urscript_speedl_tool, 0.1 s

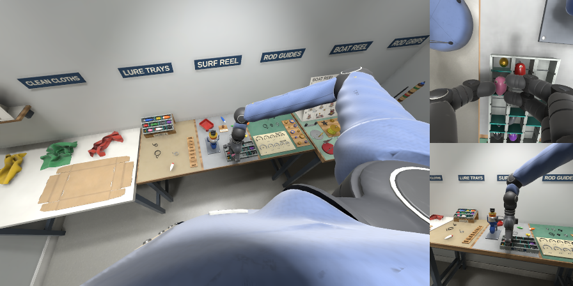R 131 889 490, 0 100 0, -22 0 98, 13, tips 0 -20 159, 15 15 160, -15 15 161. Head -15 56. Camera 937, 0 83 55, 100 0 0

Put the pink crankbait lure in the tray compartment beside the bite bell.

speedl(in_tool([-0.006, -0.006, 0.037, 0.00, 0.00, 0.05]), a=5)
rq_move(255)
set_thumb([0.000, 0.000, 0.000])
set_index([0.000, 0.000, 0.000])
set_middle([0.000, 0.000, 0.000])
set_head([0.00, 0.00])
